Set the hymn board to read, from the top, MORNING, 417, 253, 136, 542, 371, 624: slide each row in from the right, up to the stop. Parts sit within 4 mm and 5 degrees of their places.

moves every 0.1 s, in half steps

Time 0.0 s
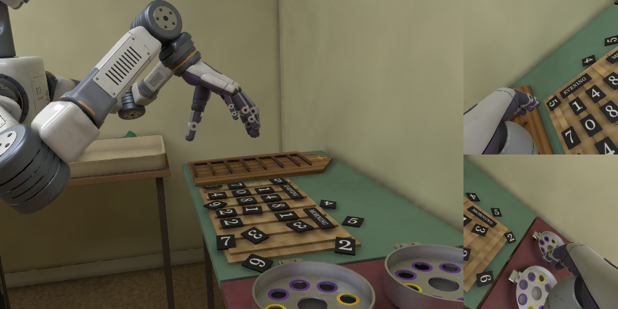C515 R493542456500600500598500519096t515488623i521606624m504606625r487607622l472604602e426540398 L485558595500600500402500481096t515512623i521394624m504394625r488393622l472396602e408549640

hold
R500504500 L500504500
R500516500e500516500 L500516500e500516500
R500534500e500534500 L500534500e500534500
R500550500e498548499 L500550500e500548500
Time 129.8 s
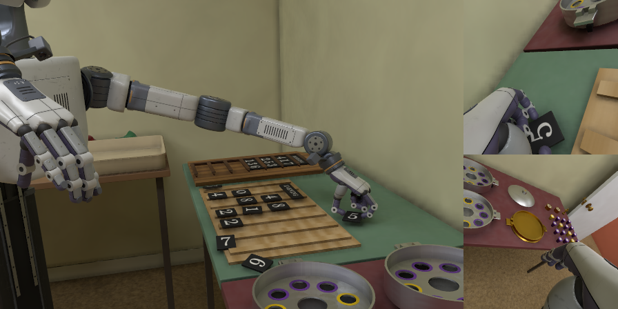C515 R442542386500600500590500457096t515488623i521606624m504606625r487607622l472604602e354540378 L575618529496600491412501547025t516481607i516425608m506456567r490460559l479461554e483551577

L480440532498508499500
L461446556500514500500e483468599
L445462584499520502500m500499499r500499499l500499499e467474616
L431482604499524502500e453484621
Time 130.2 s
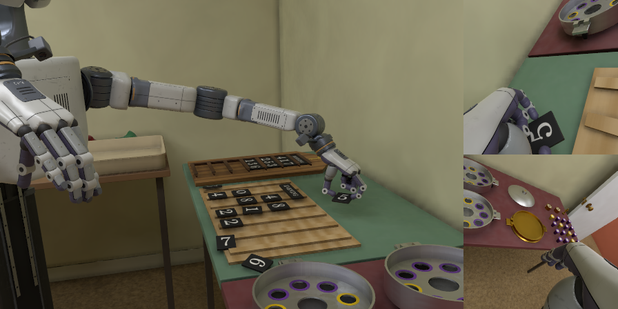C515 R442542386500600500590500457096t515488623i521606624m504606625r487607622l472604602e354540378 L569608538496600491416502554025t516481607i516425608m506456565r490459558l478459553e480545595

L424496616500526503500e441492617
L422498619500528503500e435490609
L421500616499528502500e433484598
L422500619499530502500
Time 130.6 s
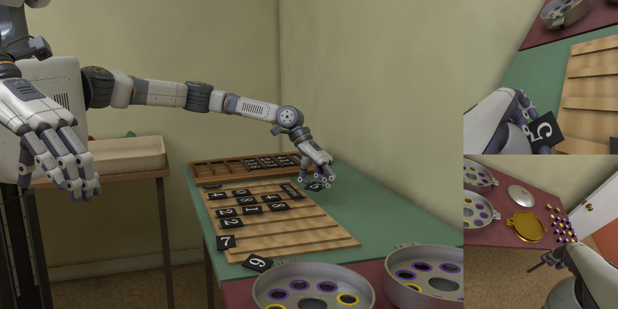C515 R442542386500600500590500457096t515488623i521606624m504606625r487607622l472604602e354540378 L554607561494600493427501568026t516481607i516425608m506455564r490458557l478459552e468543616

L422500619499530502500
L422500619499530502500
L422502619499528502500
L422500619500528500500
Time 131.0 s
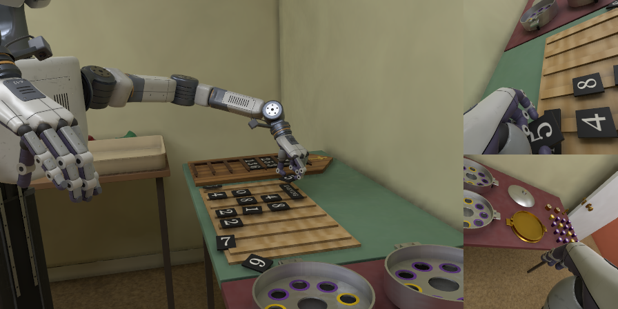C515 R442542386500600500590500457096t515488623i521606624m504606625r487607622l472604602e354540378 L538607585492600493441501581026t516481607i516425608m506455564r490458557l478459552e455538631

L421500616502528501500
L421500616500528503500
L423500618500528503500
L424502616499528502500
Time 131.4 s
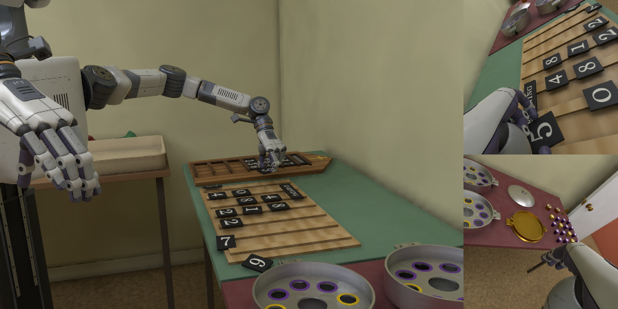C515 R442542386500600500590500457096t515488623i521606624m504606625r487607622l472604602e354540378 L522607608491599495458500591026t516481607i516425608m506455564r490458557l478459552e444531638

L425502614500528500500
L426506610500526500500
L436516597502524501500
L448532576500518503500
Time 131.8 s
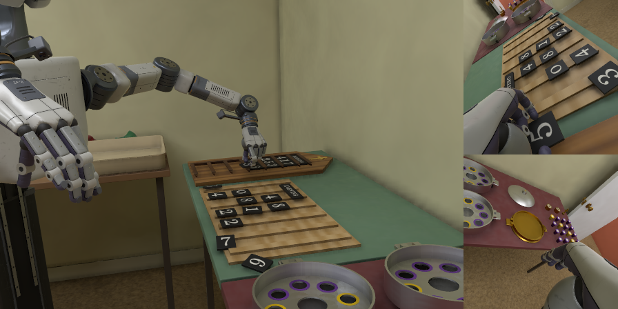C515 R442542386500600500590500457096t515488623i521606624m504606625r487607622l472604602e354540378 L508608629491600497474501597026t516481607i516425608m506455564r490458557l478459552e439526641

L466546550502512501500
L483550528502508501500
L494542511
L498530503
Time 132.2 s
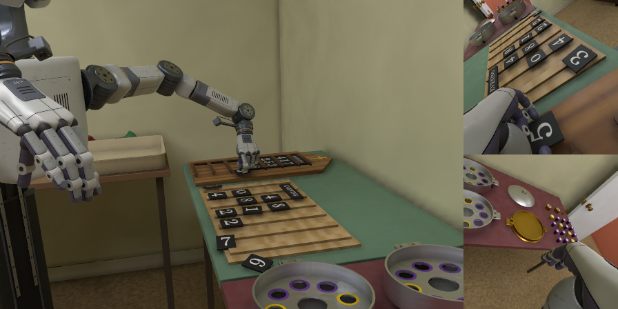C515 R442542386500600500590500457096t515488623i521606624m504606625r487607622l472604602e354540378 L503617637490599498481500598026t516481607i516425608m506455564r490458557l478459552e441529640

L500516500
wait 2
L500502500
hold
Lt500498500i500502500
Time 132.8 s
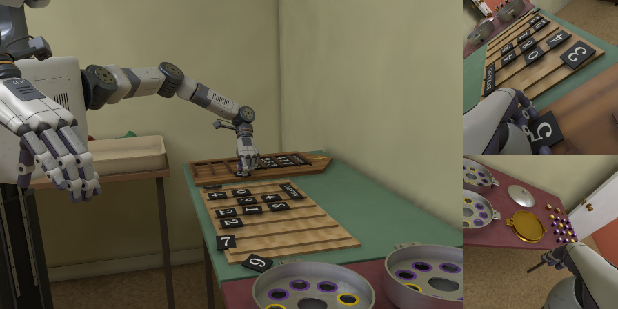C515 R442542386500600500590500457096t515488623i521606624m504606625r487607622l472604602e354540378 L503619637490599498481500598026t516481607i516425607m506455564r490458557l478459552e442530640

L500500503t499500500i500501500
L500498503t499502500i500498500
L500496503t499505502i499496501
L499486502t500506504i499493506m500501502r500500502l500500502
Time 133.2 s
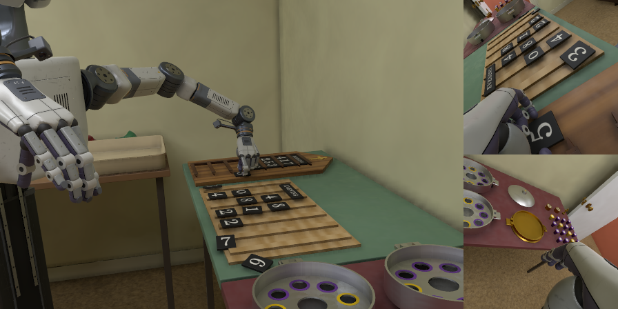C515 R442542386500600500590500457096t515488623i521606624m504606625r487607622l472604602e354540378 L503618637490599498481500598031t515484608i516422608m506455564r490458557l478459552e442530640

L500476500t500504504i499495505m500501505r500502503l501502503
L500468500t500503503m500500506r500501506l501503503
L500466500m500500506l501501503
L500472500m500500505r500500504l500500502
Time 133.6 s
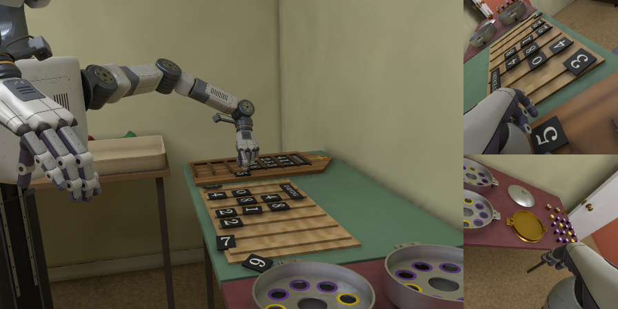C515 R442542386500600500590500457096t515488623i521606624m504606625r487607622l472604602e354540378 L503612637490599498481500598036t515488612i515418613m506456571r490460563l479461556e440527641

Ll500500502
L500496500r500500502l500500502
Lm500500501
Ll500500502
hold
Lt500502503i499497504
